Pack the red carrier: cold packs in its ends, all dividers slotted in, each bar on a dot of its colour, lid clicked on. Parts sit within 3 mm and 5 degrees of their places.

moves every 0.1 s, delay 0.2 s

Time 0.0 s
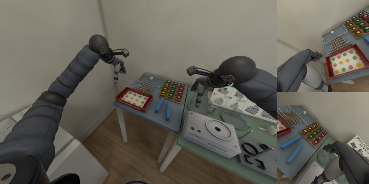C540 R570573334500600500527500596096t515488623i521606624m504606625r487607622l472604602e621558264 L471566371500600500473500404096t515512623i521394624m504394625r487393622l472396602e407565317 E516539

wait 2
Li501500500r500511501l500502501
Li502500500m501500500r500542494l502524507
Li502500500m502500500r502563467l506554496
Lr503550448l507561468
Lr502523457l505538455
Ll501511465
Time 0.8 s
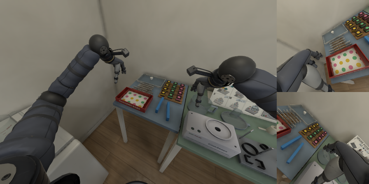C540 R570573334500600500527500596096t515488623i521606624m504606625r487607622l472604602e621558264 L471566371500600500473500404096t515512623i523395624m505394625r488438613l474424609e407565317 E516539

Ll500500486
Lt500499500i501502501m500501500r500499495l500499494
L500499500t500491501i500512501m500509500
L500497500t500489501i500514501m500512500
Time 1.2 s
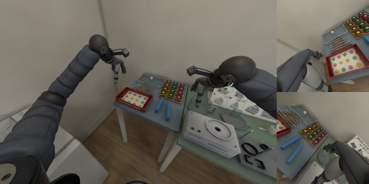C540 R570573334500600500527500596096t515488623i521606624m504606625r487607622l472604602e621558264 L471566371500600500473500404096t515512623i523394624m506394625r490461570l478462563e407565317 E516539

L500496500t500485501i500511500m500512500
Lt500487500i500510499m500512500
Lt500487500i500511500m500512500
Lt500486500i500512500m500512500
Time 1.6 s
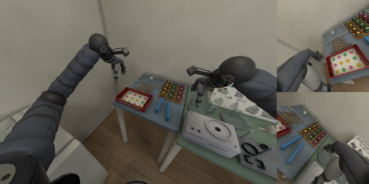C540 R570573334500600500527500596096t515488623i521606624m504606625r487607622l472604602e621558264 L471565371500600500473500404079t515500624i523408626m506405625r490460566l478461560e407565318 E516539

Lt500487500i500512500m501512500
Lt500490500i500512500m501512500
Lt500492500i500505500m500510500 B508500505
Lt500498500i500504500m500505500 B523500513
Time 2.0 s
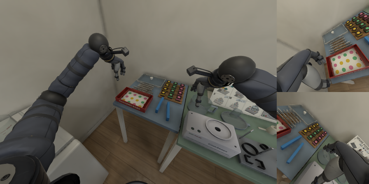C540 R570573334500600500527500596096t515488623i521606624m504606625r487607622l472604602e621558264 L471565371500600500473500404043t515482624i523425625m506422625r490460566l478461560e407565318 E516539

Lt500497500m500503500 B538501522
L500505507t500494499i500505499m500504499r500500499l501500499 B547501529
R499503506 Lt500498500i500501500m500501500r500501500 B551501530
Lr500501500 B548501528
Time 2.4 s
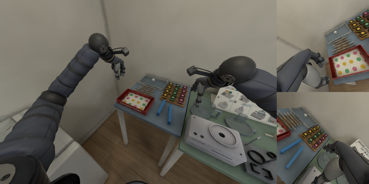C539 R570572334500600501527499596096t515488623i521606624m504606625r487607622l472604602e621558269 L471564371500600500473500404032t515477624i523430625m507430625r490460566l478461560e406565320 E516539

Lr500500501 B539501524
R500498496 Lr500499500 B524501515
L500497496 B509500503
R501497495 B500500493
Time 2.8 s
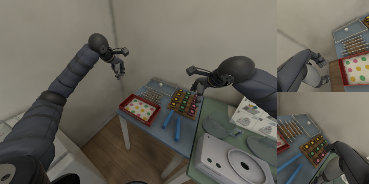C540 R570573334500600500527500596096t515488623i521606624m504606625r487607622l472604602e621557263 L471565371500600500473500404029t515475624i523431625m506431625r490460566l479461559e407565316 E516539

B498500485
R501499498 B499500477
L502502502 B500500468
R501502502 L502502503 B501500461
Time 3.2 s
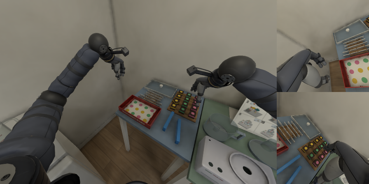C539 R570572334500600500527500596096t515488623i521606624m504606625r487607622l472604602e622558264 L471564371500600500473500404029t515475624i523431625m506431625r490460566l479461559e408565319 E516539

B500500454
R501499498 B500500447
R501499497 L501499498 B500500440
B500500435
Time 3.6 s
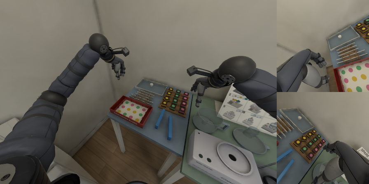C540 R570573334500600500527500596096t515488623i521606624m504606625r487607622l472604602e621558263 L471565371500600500473500404029t515475624i523431625m506431625r490460566l479461559e407565317 E516539

B500500431
B500500427
L501499499 B500500424
B500500421
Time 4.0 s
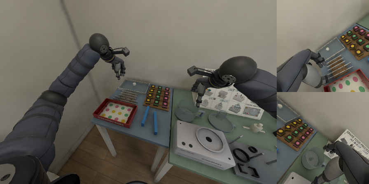C540 R570573334500600500527500596096t515488623i521606624m504606625r487607622l472604602e623558260 L471565371500600500473500404029t515475624i523431625m506431625r490460566l479461559e411565320 E516539

B500500420
B500500419
B500500420
B500500422
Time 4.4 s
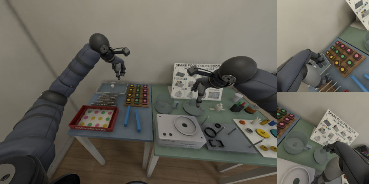C540 R570573334500600500527500596096t515488623i521606624m504606625r487607622l472604602e622558264 L472565371500600500473500404029t515475624i523431625m506431625r490460566l479461559e408565318 E516539

B500500424
B500500427
B500500432
B500500437
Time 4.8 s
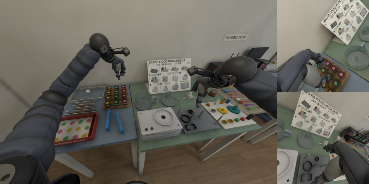C540 R570573334500600500527500596096t515488623i521606624m504606625r487607622l472604602e623558260 L472565371500600500473500404029t515475624i523431625m506431625r490460566l479461559e411565320 E516539

B500500443
B500500449
L498500500 B500500456
B500500463
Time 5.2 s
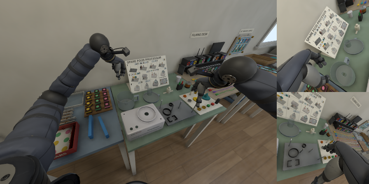C540 R570573334500600500527500596096t515488623i521606624m504606625r487607622l472604602e622558261 L471565371500600500473500404029t515475624i523431625m506431625r490460566l479461559e410565319 E516539

R499500501 B500500471
L499500499 B500500480
B500500489
R498499500 L498500500
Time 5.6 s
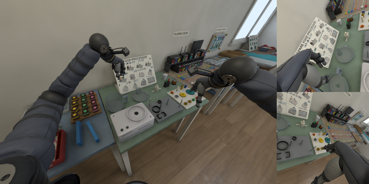C539 R570573334500600500527500596096t515488623i521606624m504606625r487607622l472604602e621558264 L471565371500600500473500404029t515475624i523431625m506431625r490460566l479461559e407565318 E516539

hold
hold
hold
hold
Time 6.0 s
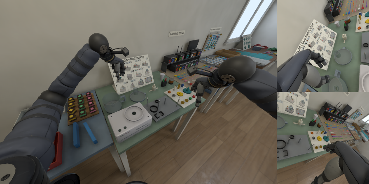C540 R570573334500600500527500596096t515488623i521606624m504606625r487607622l472604602e621558264 L471565371500600500473500404029t515475624i523431625m506431625r490460566l479461559e407565318 E516539

E504500
E524501
E555503
E587505
E608506
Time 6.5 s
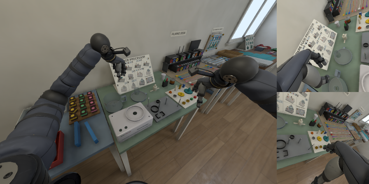C540 R576573330500600500532500595096t515488623i521606624m504606625r487607622l472604602e623557258 L479565372500600500468500405029t515475624i523431625m506431625r490460566l479461559e412565322 E519540

E611506
E595505
E563503
hold
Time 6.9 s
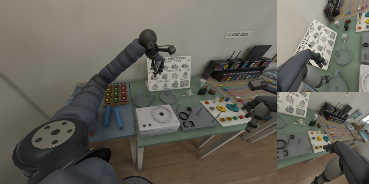C541 R613572287500600500570500571096t515488623i521606624m504606625r487607622l472604602e625557201 L544564367500600500430500429029t515475624i523431625m506431625r490460566l479461559e462564351 E545541

hold
hold
hold
hold
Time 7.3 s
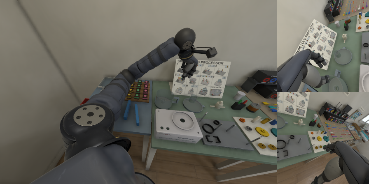C541 R621572268500600500580500559096t515488623i521606624m504606625r487607622l472604602e619557182 L566564358500600500420500441029t515475624i523431625m506431625r490460566l479461559e483564355 E554541

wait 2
R500497500e500497500 L500497500e500497500
R500490500e500490500 L500490500e500490500
R499482500e500483500 L500482500e500482500
R499476500e500478501 L499476499e501478500
R500474499e500476501 L499474499e502477500
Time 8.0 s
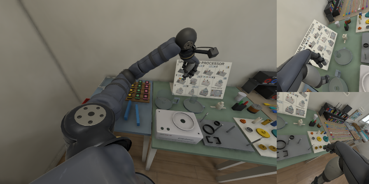C542 R621572268500600500581500559096t515488623i521606624m504606625r487607622l472604602e619557181 L566564358500600500419500441029t515475624i523431625m506431625r490460566l479461559e483564355 E554541

R500476499e500477500 L500476500e501478500
R500477500e500478500 L501477500e501478500
R500478500e500479500 L500478500e500478500
R500479500e500479500 L500479500e499479500
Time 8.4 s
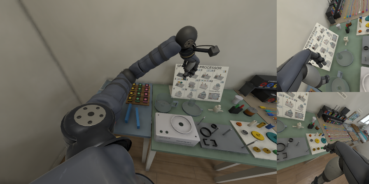C541 R621570268500600500581500559096t515488623i521606624m504606625r487607622l472604602e619555182 L566562358500600500419500441029t515475624i523431625m506431625r490460566l479461559e484562355 E554541

R500482500e500480499 L500482500e498480500
R500488500e500485498 L500488500e497485500
hold
hold
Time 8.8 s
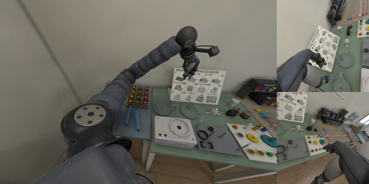C541 R621571268500600500581500559096t515488623i521606624m504606625r487607622l472604602e619556182 L566563358500600500419500441029t515475624i523431625m506431625r490460566l479461559e483563355 E554541

L500500500
hold
hold
hold
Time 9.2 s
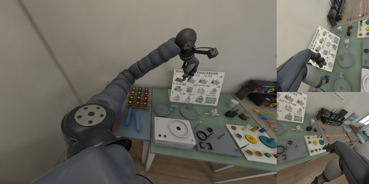C541 R621572268500600500581500559096t515488623i521606624m504606625r487607622l472604602e619557181 L566564358500600500419500441029t515475624i523431625m506431625r490460566l479461559e483564355 E554541

L500500499
L500503498499502500500
L499506497499503500500e498506499
L498509495498504500500e498511498
L498512493498506500500e498515497
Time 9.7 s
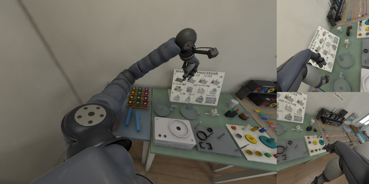C541 R621572268500600500581500559096t515488623i521606624m504606625r487607622l472604602e619557182 L566564358500600499419500442029t515475624i523431625m506431625r490460566l479461559e483564355 E554541

L497515492497507500500e497519496
L496517491497508500500e498523494
L494519491496509499500e495525493
L492520490496510499500e492526492
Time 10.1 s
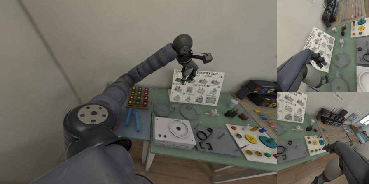C541 R621572268500600500581500559096t515488623i521606624m504606625r487607622l472604602e619557182 L565571354500600495413498450029t515475624i523431625m506431625r490460566l479461559e482574353 E554541

L489522490496510499500e490528490
L487524491496509498500e488530488
L485525492496509497500e485531486
L482525492497509497500e483531484
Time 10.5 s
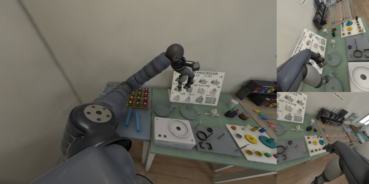C541 R621572268500600500581500559096t515488623i521606624m504606625r487607622l472604602e619557181 L561581350501599489407497464029t515475624i523431625m506431625r490460566l479461559e477586349 E554541

L479525493497508497500e480530482
L476525495497507497500e478529480
L473525496498506497500e475527478
L471525496499506497500e473525476
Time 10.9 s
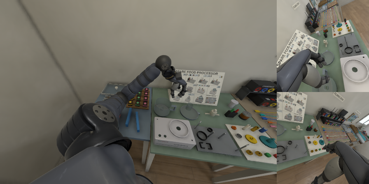C541 R621572268500600500581500559096t515488623i521606624m504606625r487607622l472604602e619557181 L553592346504599484403500476029t515475624i523431625m506431625r490460566l479461559e468600341 E554541

L469524498500505498500e471522475
L467523499501503499500e470518475
L465521498502502499500e468515474
L464520498502502499500e467512474
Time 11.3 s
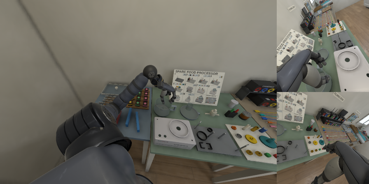C541 R621572268500600500581500559096t515488623i521606624m504606625r487607622l472604602e619557181 L539603345507598483401505484029t515475624i523431625m506431625r490460566l479461559e455610329 E554541

L463518499503502500500e468508474
L464516499504501501500
L465513499504501502500
L466511499504501503500
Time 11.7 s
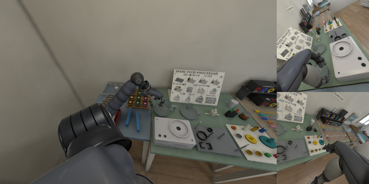C541 R621572268500600500581500559096t515488623i521606624m504606625r487607622l472604602e619557181 L525610345508599486401507486029t515475624i523431625m506431625r490460566l479461559e444614320 E554541

L468509498504501503500e474497480
L471508498504500503500e475495482
L475506498504500503500e479495484
L478504499504501503500e483495487
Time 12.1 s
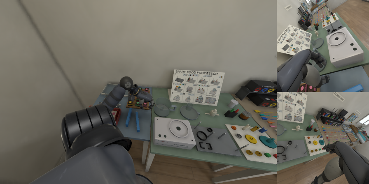C541 R621572268500600500581500559096t515488623i521606624m504606625r487607622l472604602e619557181 L510616344505600493401504488029t515475624i523431625m506431625r490460566l479461559e432614309 E554541

L482502499503501503500e486495490
L486502499502501502500e489496492
L490502499502500501500e493496494
L495501499501500501500
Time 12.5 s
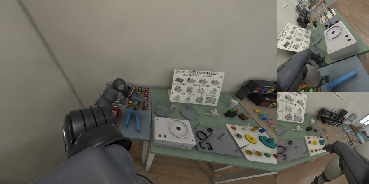C541 R621572268500600500581500559096t515488623i521606624m504606625r487607622l472604602e619557182 L500618344501600498401501489029t515475624i523431625m506431625r490460566l479461559e424612303 E554541

hold
L500500500
hold
hold
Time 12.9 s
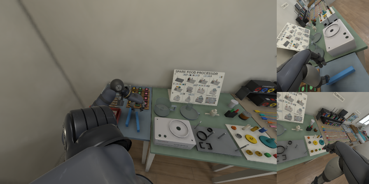C541 R621572268500600500581500559096t515488623i521606624m504606625r487607622l472604602e619557181 L497618344500600500401500489029t515475624i523431625m506431625r490460566l479461559e421611301 E554541

L500506500
L500514500
L500525499
L499534499
L499539500
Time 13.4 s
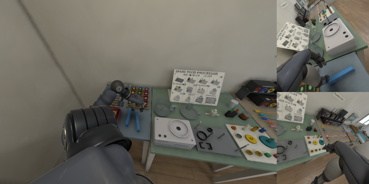C541 R621572268500600500581500559096t515488623i521606624m504606625r487607622l472604602e619557182 L497622344500600500401500489029t515475624i523431625m506431625r490460566l479461559e421613297 E554541

L500538500
L500528500
L500517500
L500509499
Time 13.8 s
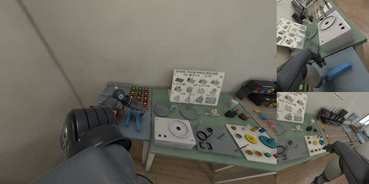C541 R621572268500600500581500559096t515488623i521606624m504606625r487607622l472604602e619557182 L497639343500600500401500489029t515475624i523431625m506431625r490460566l479461559e421615289 E554541

hold
hold
hold
L500505501
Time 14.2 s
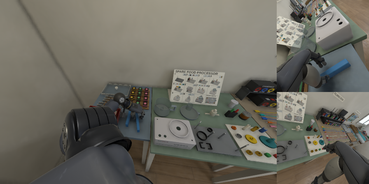C541 R621572268500600500581500559096t515488623i521606624m504606625r487607622l472604602e619557182 L497642343500600500401500489029t515475624i523431625m506431625r490460566l479461559e421615288 E554541

L500512501
L501515500e504504493
L501513500e504504493
L500507500
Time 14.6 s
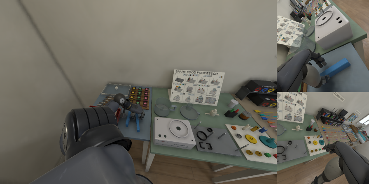C541 R621572268500600500581500559096t515488623i521606624m504606625r487607622l472604602e619557181 L497646344500600500401500489029t515475624i523431625m506431625r490460566l479461559e422616286 E554541

hold
hold
L500500499t500495500i500505500m500505500
hold
L500500500t500495500i500505500m500505500
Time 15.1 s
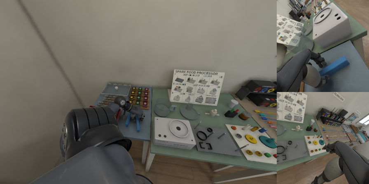C541 R621572268500600500581500559096t515488623i521606624m504606625r487607622l472604602e619557181 L497648344500600500401500489029t515475624i523431625m506431625r490460566l479461559e423617286 E554541

Lt500495500i500505500m500505500
Lt500496500i500505500m500505500
Lt499500500i500505500m500505500
Lt500496499i500502499m500502499
